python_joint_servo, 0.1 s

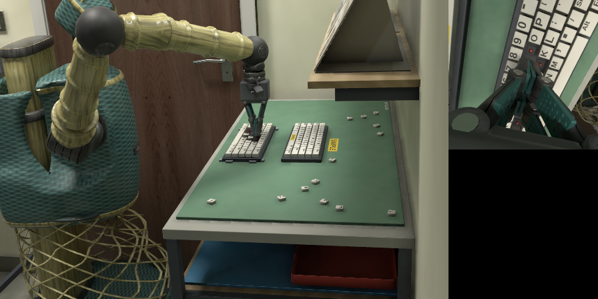R joints 151 37 40 112 -51 -75 142, 638 -205 54, -1 -7 -100, -100 7 0, 0. Torso joints 359. Base. Camera 804 -1936 600, -14 93 -33, 99 13 -7
arm.servo_j([2.628, 0.641, 0.697, 1.962, -0.891, -1.314, 2.483])
arm.gripper.move(0.000)
torso.move(0.359)
base.move(0.000, 0.000, 0.000)

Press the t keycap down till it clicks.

arm.servo_j([2.625, 0.640, 0.693, 1.966, -0.894, -1.307, 2.485])
